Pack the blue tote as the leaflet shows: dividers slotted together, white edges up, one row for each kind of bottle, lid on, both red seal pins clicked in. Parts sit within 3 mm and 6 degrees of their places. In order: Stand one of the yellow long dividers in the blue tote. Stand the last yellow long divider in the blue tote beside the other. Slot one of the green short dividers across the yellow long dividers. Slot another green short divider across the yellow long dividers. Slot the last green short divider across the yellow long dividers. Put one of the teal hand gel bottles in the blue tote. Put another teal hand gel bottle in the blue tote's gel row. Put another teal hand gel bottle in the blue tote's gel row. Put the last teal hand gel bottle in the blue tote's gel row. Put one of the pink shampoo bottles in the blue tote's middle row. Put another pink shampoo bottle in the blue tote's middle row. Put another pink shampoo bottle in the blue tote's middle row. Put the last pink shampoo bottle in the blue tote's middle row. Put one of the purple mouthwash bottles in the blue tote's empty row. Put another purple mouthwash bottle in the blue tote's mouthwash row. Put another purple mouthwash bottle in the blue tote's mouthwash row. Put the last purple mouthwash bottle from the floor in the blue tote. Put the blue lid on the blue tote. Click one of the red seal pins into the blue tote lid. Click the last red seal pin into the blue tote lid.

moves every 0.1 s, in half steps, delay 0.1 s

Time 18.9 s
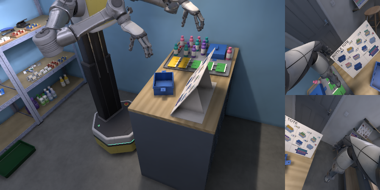C538 R485612479500600500575500434104t509490633i525612635m506613635r489613631e383582466 L562621560500600500425500566104t509510633i525388635m506387635r489387631e543613655

R497498501500500500500
hold
hold
hold
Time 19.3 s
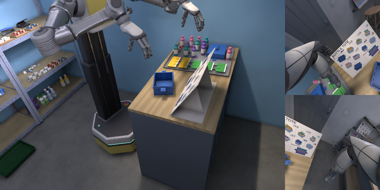C538 R485612479500600500575500434104t509490633i525612635m506613635r489613631e383582466 L562621560500600500425500566104t509510633i525388635m506387635r489387631e543613655

hold
R497496505
hold
hold
R496498502
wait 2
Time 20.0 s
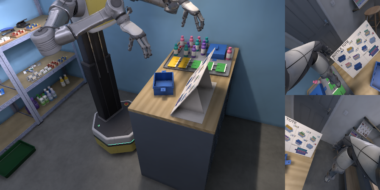C538 R484612479500600500575500434104t509490633i525612635m506613635r489613631e383582466 L562621560500600500425500566104t509510633i525388635m506387635r489387631e543613655

Li499500500m500504500
Li497500500m499525496r499517501
Li494500500m499554477r499546491
Li493500500m500557458r500566460
Lm501536454r501550443
